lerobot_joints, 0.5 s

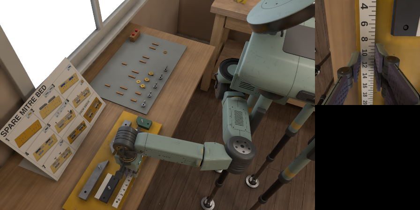R joints -111 100 84 97 80 95 -78, 474 459 52, 0 1 -100, 100 1 0, 19. Torso joints 596. Base. Camera 221 795 1007, 24 -57 -79, -92 -40 1
{"j1.pos": -110.9, "j2.pos": 100.2, "j3.pos": 83.9, "j4.pos": 96.9, "j5.pos": 79.6, "j6.pos": 94.8, "j7.pos": -77.7, "grip.pos": 16, "t1.pos": 596.1, "forward.pos": 0.0, "left.pos": 0.0, "turn_left.pos": 0.0}

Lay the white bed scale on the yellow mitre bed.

{"j1.pos": -111.0, "j2.pos": 99.3, "j3.pos": 84.9, "j4.pos": 97.4, "j5.pos": 80.5, "j6.pos": 93.8, "j7.pos": -77.8, "grip.pos": 0, "t1.pos": 596.1, "forward.pos": -0.1, "left.pos": -0.1, "turn_left.pos": 0.0}
